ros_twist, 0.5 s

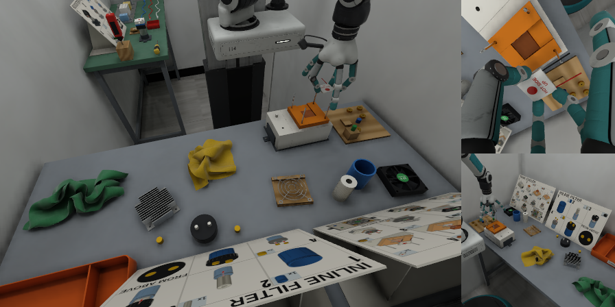R 387 204 187, 0 1 -100, -1 100 1, 42, tips 0 -28 147, 93 -30 143, 17 24 147, -17 24 147, -94 -30 143. Base. Camera 908 -185 578, -64 8 -76, 20 98 -6

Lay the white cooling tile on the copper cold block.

twist: {linear: {x: -0.003, y: -0.062, z: -0.124}, angular: {x: 0.00, y: -0.01, z: 0.02}}
gripper: {position: 0.027}
thumb: {thumb_x: 0.000, thumb_y: 0.000, thumb_z: 0.000}
index: {index_x: 0.000, index_y: 0.000, index_z: 0.000}
middle: {middle_x: 0.002, middle_y: -0.001, middle_z: -0.001}
ring: {ring_x: -0.002, ring_y: -0.001, ring_z: 0.000}
little: {little_x: 0.000, little_y: 0.000, little_z: 0.000}
cmd_vel: {linear: {x: 0.000, y: 0.000}, angular: {z: 0.000}}
